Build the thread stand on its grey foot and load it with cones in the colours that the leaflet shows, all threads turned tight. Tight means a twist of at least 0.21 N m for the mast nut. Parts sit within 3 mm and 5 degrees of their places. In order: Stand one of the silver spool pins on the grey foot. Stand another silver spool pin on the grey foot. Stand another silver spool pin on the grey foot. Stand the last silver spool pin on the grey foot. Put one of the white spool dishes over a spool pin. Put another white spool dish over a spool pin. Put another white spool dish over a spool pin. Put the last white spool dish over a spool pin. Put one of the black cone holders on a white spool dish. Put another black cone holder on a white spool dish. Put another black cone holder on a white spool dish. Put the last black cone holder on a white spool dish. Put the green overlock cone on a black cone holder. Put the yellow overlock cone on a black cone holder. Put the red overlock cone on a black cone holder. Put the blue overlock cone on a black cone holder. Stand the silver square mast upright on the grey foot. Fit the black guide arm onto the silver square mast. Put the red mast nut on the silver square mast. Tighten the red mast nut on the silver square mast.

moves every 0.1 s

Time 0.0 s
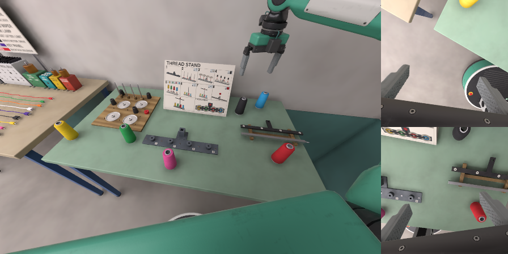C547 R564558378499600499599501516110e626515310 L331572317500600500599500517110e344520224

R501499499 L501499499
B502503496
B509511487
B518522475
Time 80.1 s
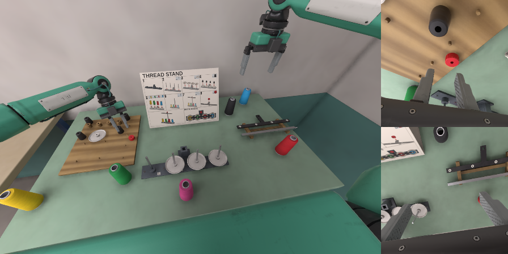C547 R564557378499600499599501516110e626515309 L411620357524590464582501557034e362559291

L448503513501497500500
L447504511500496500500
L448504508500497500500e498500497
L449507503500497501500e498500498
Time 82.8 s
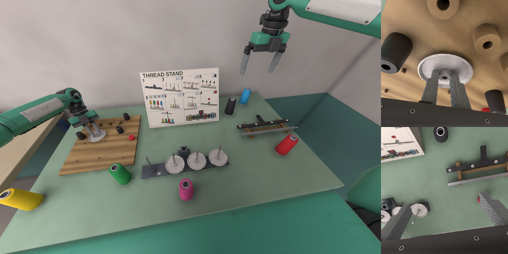C547 R564557378499600499599501516110e626515309 L373635357527590467577500564018e356565284

L502488497
L506478495
L518472489
L529473483
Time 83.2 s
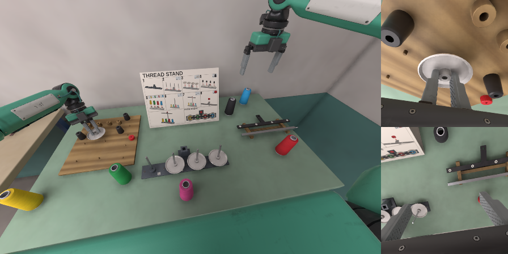C547 R564557378500600499599501516110e626515309 L378627354527590467577501564018e354562281

L538474478e491487487
L542475476
L545477474
L545479475
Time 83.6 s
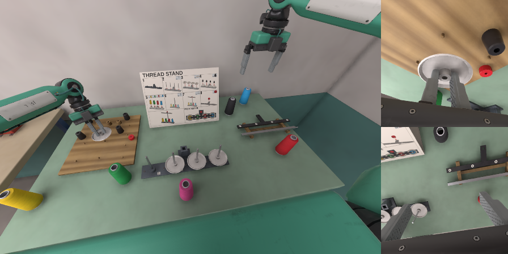C547 R564557378499600499599501516110e626515310 L395617345526591467577501564018e350557276

L545480474
L545481474
L546482474
L546482474e503494505
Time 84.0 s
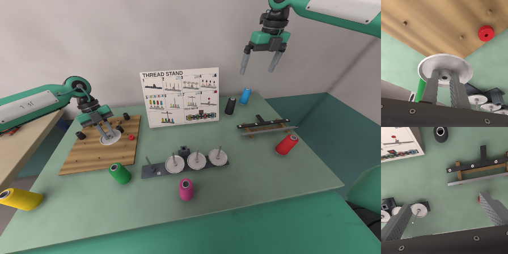C547 R564557378499600499599501516110e626515310 L414609335526591467577501564018e349555274

L546483474e505492508
L547483474e506493510
L547485473e508493512
L546485473
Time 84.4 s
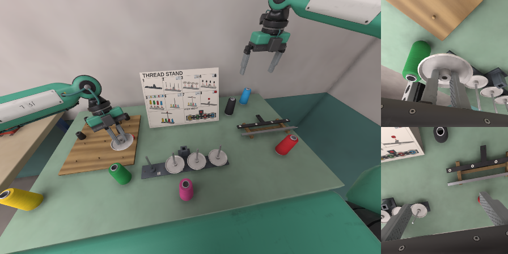C547 R564556378499600499599501516110e626514310 L433602324526591467577501564018e351551277

L547487473499499500500
L547488474
L545492474
L540497477
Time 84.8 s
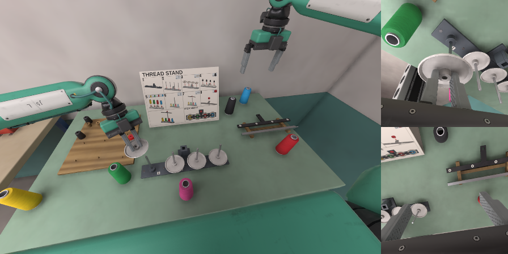C547 R564556378499600499599501516110e625514310 L452598314526591467576502564018e356549284

L527506484
L515512491
L506510496
L501504498
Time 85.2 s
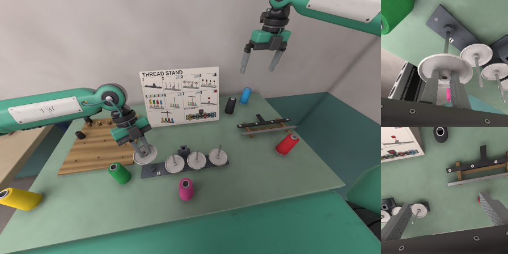C547 R564556378499600499599501516110e626514310 L458602311526590466576502564018e359550289

hold
hold
L498504499
L497510499
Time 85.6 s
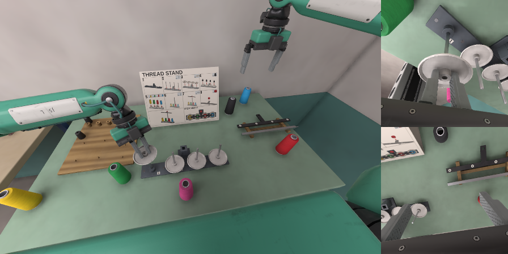C547 R564556378499600499599501516110e625514310 L457603311526590467576501564018e359551288

L498517499
L499523499
L500535499
L500544499e503519503
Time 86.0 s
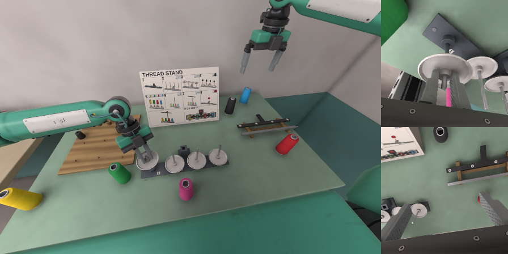C547 R564556378499600499599501516110e625514310 L457616310527590466577502564018e359556289

L500542499
L500533500
L500524499
L500515499
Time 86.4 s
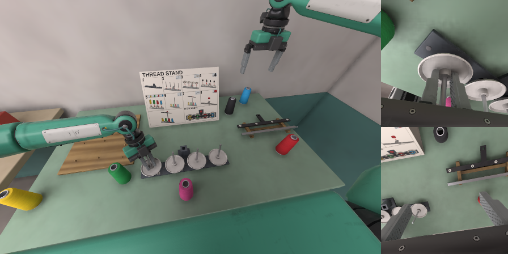C547 R564556378499600499599501516110e626514310 L457629310527590466577501564018e360563289

L500507499
hold
hold
hold
L500499499500500500516
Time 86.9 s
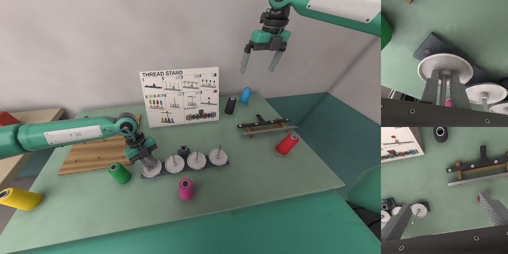C547 R564556378499600499599501516110e626514310 L457630310527590467576501564018e360564289

hold
hold
hold
L499495500
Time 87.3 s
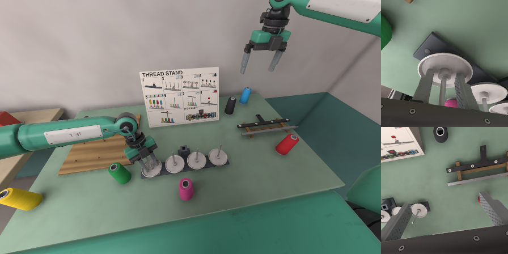C547 R564556378499600499599501516110e626514310 L457630310527590466577501564034e360564289

L498488500
L492483505502500501500
L482484512504500503500
L471486520506500505500
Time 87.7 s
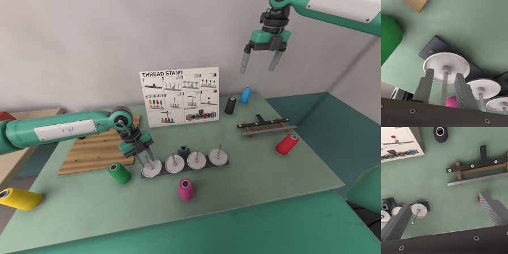C547 R564556378499600499599501516110e625514310 L452624314524592470576501564034e358561288

L462489526507500505500
L458491530507500506500e489488487
L456493531507500506500e492488488
L457494530508500506510
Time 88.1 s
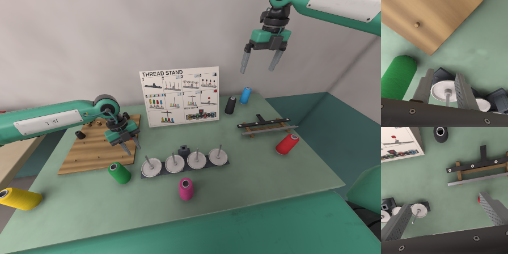C547 R564555378499600499599501516110e626514310 L435620327517596479576501564034e354555282

L456495531509500507500
L456496531508500507500
L456498531508500507500
L457499530508500506500
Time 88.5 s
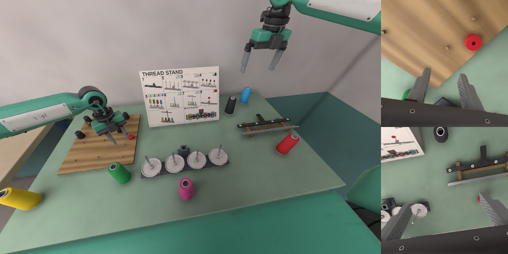C547 R564555378499600499599501516110e625514310 L416619340507599491576500565044e351553276

L458501530508501506500e497497495
L464503525507500506500e499496498
L474506519506500505500
L484507511
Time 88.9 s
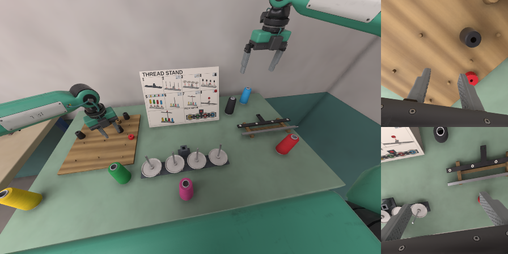C547 R564556378499600499599501516110e626514310 L403621350501600499577500564044e349553274

L494503504502500501500
hold
L501499499
hold
hold
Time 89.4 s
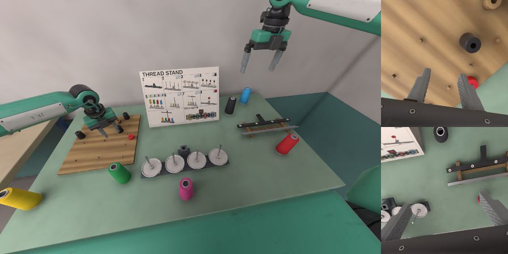C547 R564556378499600499599501516110e626514310 L402622350500600500577500564044e349553274

L499496507
L499492516
L498493527
L497497533
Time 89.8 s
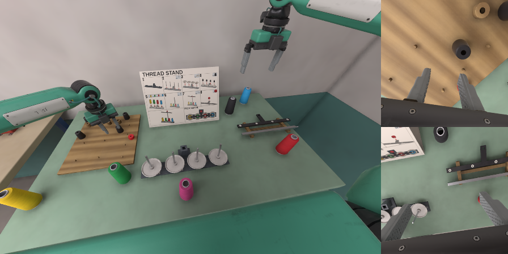C547 R564556378499600499599501516110e626514310 L401620357500600500577500564044e352553278

L498503529
L499506520
L499504509
hold
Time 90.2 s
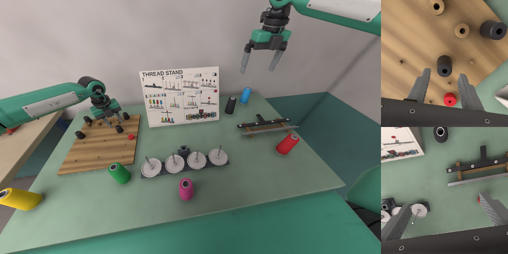C547 R564556378499600499599501516110e626514309 L400622366500600500577500564044e356554284

L500499499
hold
L500501500
L500510500
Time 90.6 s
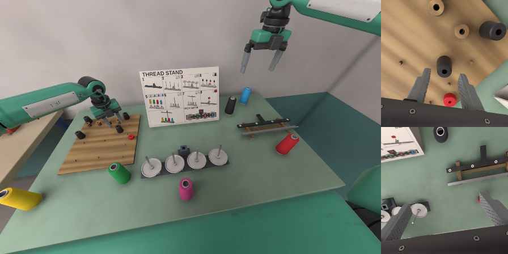C547 R564556378499600499599501516110e626514309 L400622366500600500577500564044e356554285

L500518499
L499520499
L499516499
L500509499
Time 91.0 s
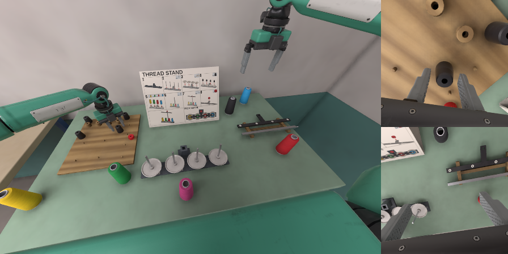C547 R564556378499600499599501516110e626514309 L400630366500600500577500564044e356557285

hold
hold
L500498499500500500460
L500499499500500500460
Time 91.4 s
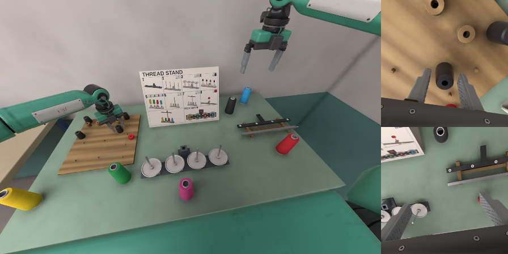C547 R564556378499600499599501516110e626514309 L400631366500600500577500564032e356558285

L500499499500500500460
L500499499500500500490
L500499499500500500490
L500499499500500500490
L500499499500500500490
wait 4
L503489499
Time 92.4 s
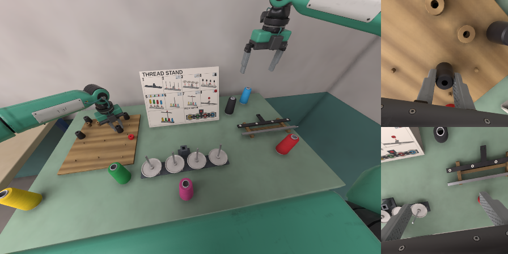C547 R564556378499600499599501516110e626514309 L400630366500600500577500564026e356558285

L507478497
L520472493e504486505
L533474488
L543475486
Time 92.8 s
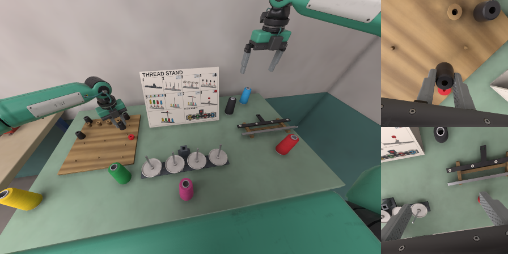C547 R564556378499600499599501516110e626514309 L410620363500600500577500564026e357553286

L547479485
L550481484
L550482484
L549483484
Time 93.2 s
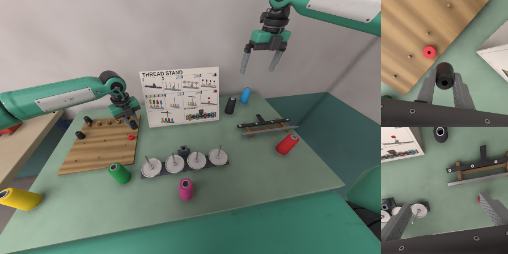C547 R564556378499600499599501516110e626514309 L428613358500600500577500564026e362550292

L550484483e522489521
L550485483499500500500
L550485483
L550487484
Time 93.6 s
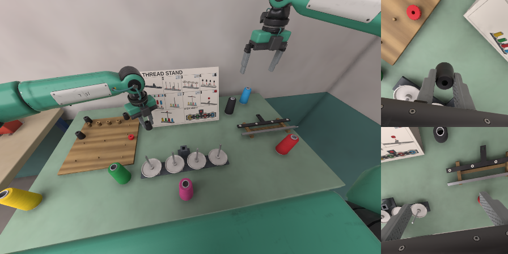C547 R564556378499600499599501516110e625514309 L452606351499600500577501564026e372545301

L551487484
L550487483
L550487483e535491521
L550488483e538489520
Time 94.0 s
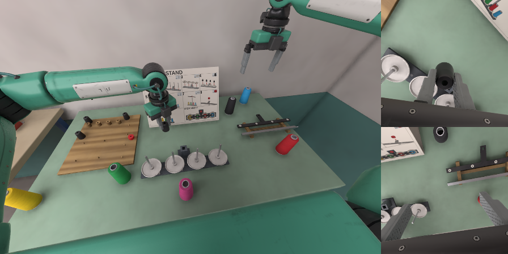C547 R564556378499600499599501516110e625514309 L473601344499600500577501564026e385542310

L551489483500500500500
L551490483
L551490483
L550491483
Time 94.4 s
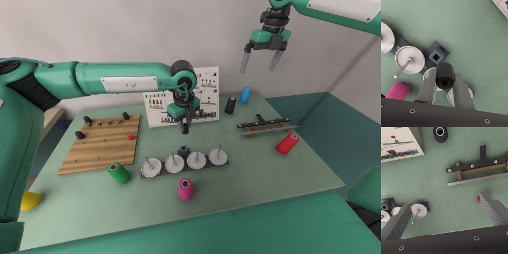C547 R564556378499600499599501516110e625514309 L492598339498600500577502564026e402538318

L550492483
L551493483
L550495483
L548499483500500500500
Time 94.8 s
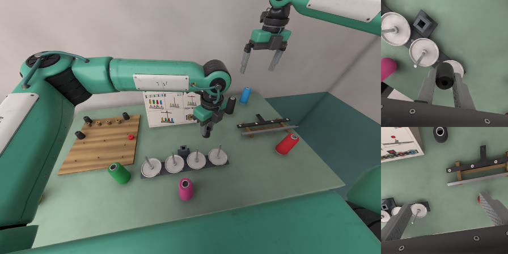C547 R564556378499600499599501516110e625514309 L516595331498600500576502564026e422536322

L543504485
L529511490
L514515495e515507502
L504510497e505504501
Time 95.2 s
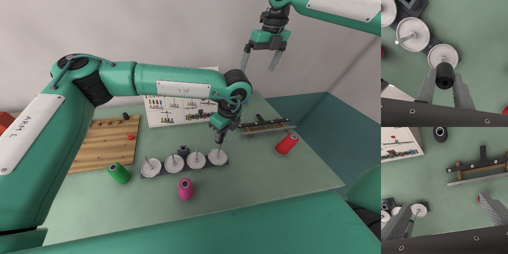C547 R563556378499600499599501516110e625514309 L527600328498600500577502564026e435537324

L500503498
hold
hold
L502501494
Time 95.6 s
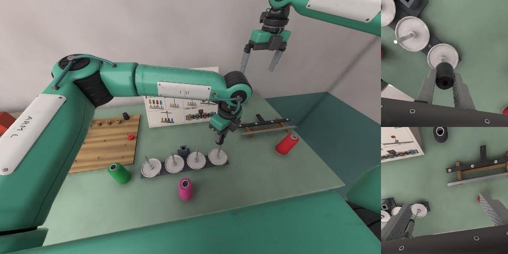C547 R563556378499600499599501516110e625514310 L527600328498600500576502564026e435538324

L504503490501500500500
L503506491
L501507496
hold
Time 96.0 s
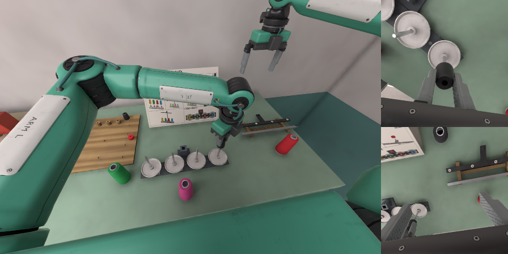C547 R563556378499600499599501516110e625514310 L529603325498600500576501564026e437538324

L499501499
hold
hold
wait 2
L498499499
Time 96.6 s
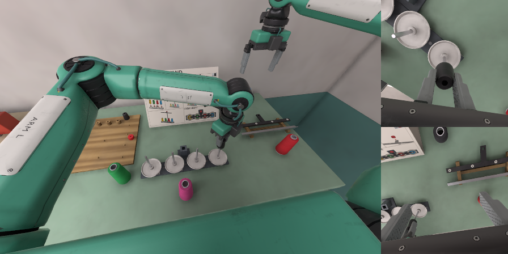C547 R563556378499600499599501516110e625514310 L529603325498600500577501564026e437539324

hold
hold
hold
L500510499
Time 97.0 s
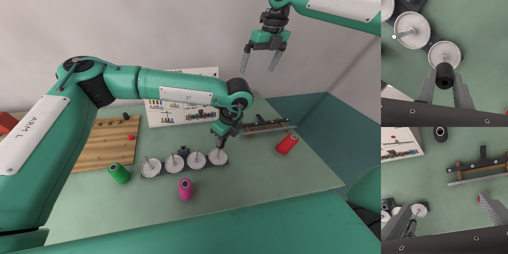C547 R563556378499600499599501516110e625514310 L528604325498600501576501564026e437539324

L500521498
L500532498
L501536498
L500532498
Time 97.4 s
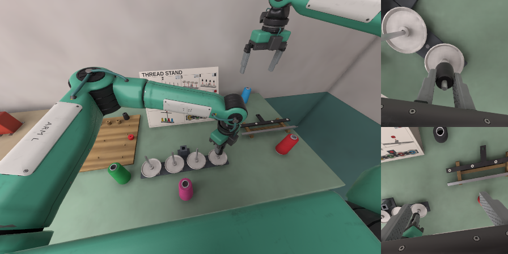C547 R563556378499600499599501516110e625514310 L529617325498600500577501564026e438545325

L499524498
L499516499
L499512499
L499506500501500500500
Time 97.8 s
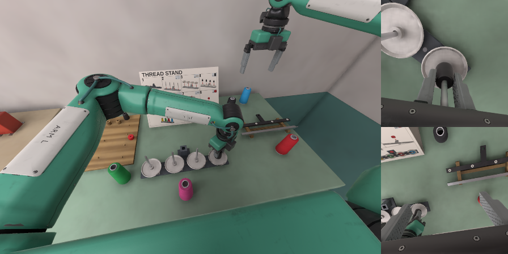C547 R563556378499600499599501516110e625514310 L529624325498600501577501564026e439550325

hold
hold
hold
L499499499
hold
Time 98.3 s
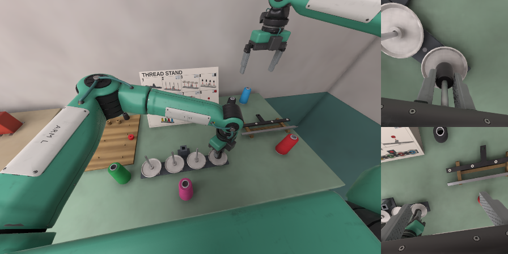C547 R563556378499600499599501516110e625514310 L529624325499600501577500564026e439550326

hold
hold
L499499499500500500517
hold
hold
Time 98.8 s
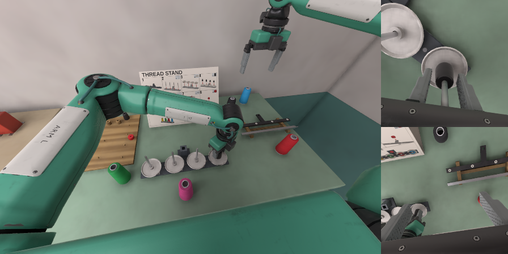C547 R563556378499600499599501516110e625514310 L529624325499600501577501564044e438550325

hold
L499496500
L495486501500498500500
L487478505500496500500
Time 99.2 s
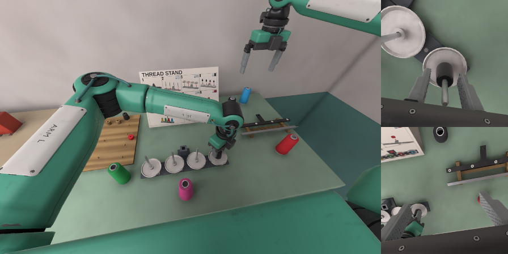C547 R563556378499600499599501516110e625514309 L528620325498600501575501566043e438549325

L473476513500493500500
L461479519500491500500
L453482524500490500500
L450485525500489500500
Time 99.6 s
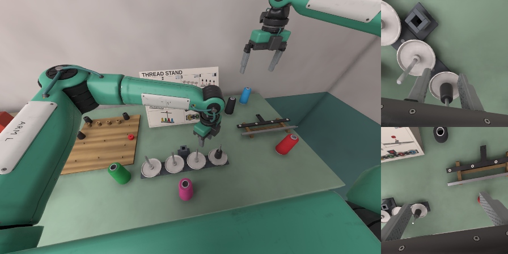C547 R563556378499600499599501516110e625514309 L511612334498600501566501575043e423543324

L449488525500489500500
L448489526500488500500
L448490527500488500500
L449492526500489500500
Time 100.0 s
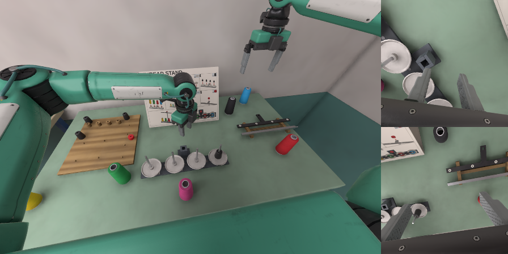C547 R564556378499600499599501516110e625514309 L490608345499600500552500585043e404542319

L449493526500489500500
L448494526500489500500e467498485
L448495526501489500500e469496484
L447496527501489500500
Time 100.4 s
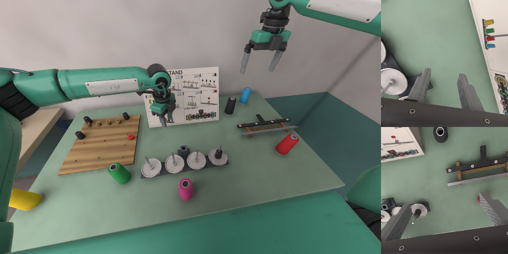C547 R564556378499600499599501516110e625514309 L468606357499600500538500592043e389541312

L448496527500489500500
L448497526500489500500
L448499526500488500500
L448500526500488500500
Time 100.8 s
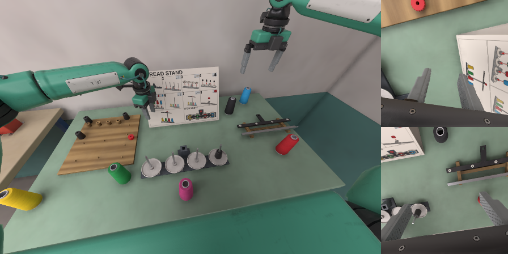C547 R564556378499600499599501516110e625514309 L449605367500600500524500597043e379542306

L449501526500489500500
L448503526501489500500
L448505526501489500500
L449507526501489500500
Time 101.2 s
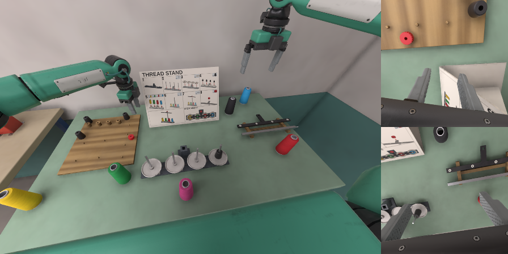C547 R564556378499600499599501516110e626514309 L425607379500600500506500600043e373545302

L449510526500489501500e499507500
L450515525500489501500e502509503
L454522524500488500500e504514504
L462527519501489500500e506515507
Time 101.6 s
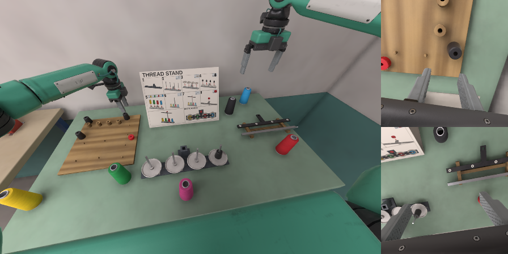C547 R564556378499600499599501516110e626514309 L405615390500600499489501599043e373549302

L476527512501492500500e506517507
L488521506501495500500e505513505
L497511501
hold
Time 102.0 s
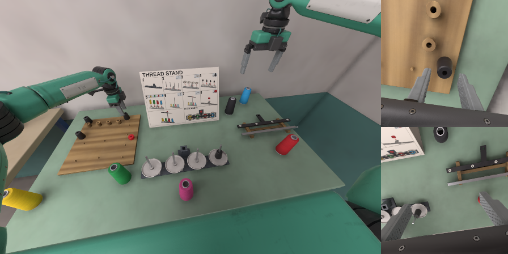C547 R564556378499600499599501516110e626514309 L400623392500600500483500599043e374553303

hold
L500499499
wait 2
L501499499
hold
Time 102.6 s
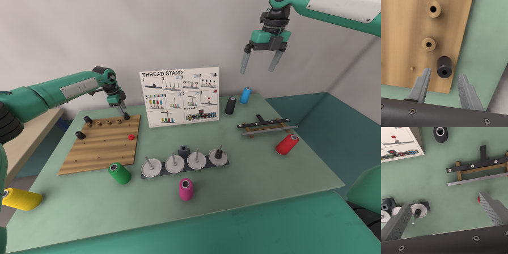C547 R564556378499600499599501516110e626514309 L401623392500600500483500599043e374553303

hold
hold
L500509499
L500519500
L499521500
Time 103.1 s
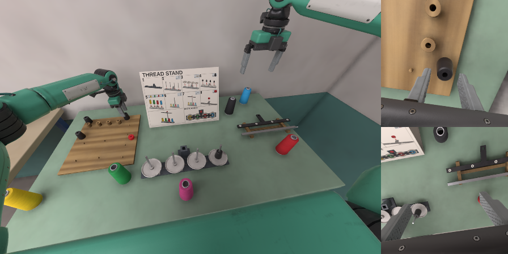C547 R564556378499600499599501516110e626514309 L401625392500600500483500599043e374555304

L499516499
L499508498
hold
hold
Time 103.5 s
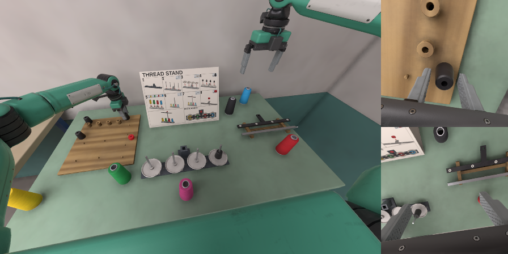C547 R564556378499600499599501516110e626514309 L400631392500600500483500599043e375558304

L500499499500500500460
L500499499500500500460
L500499499500500500462
hold
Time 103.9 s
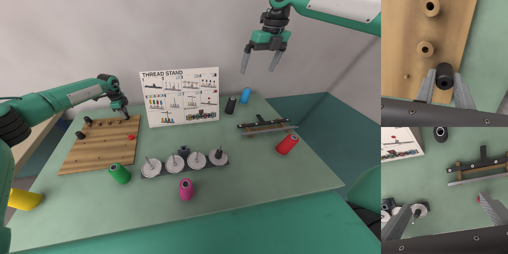C547 R564556378499600499599501516110e626514309 L400631392500600500483500599028e375558304

hold
hold
L501485499
L503471497
L510458492500501500500
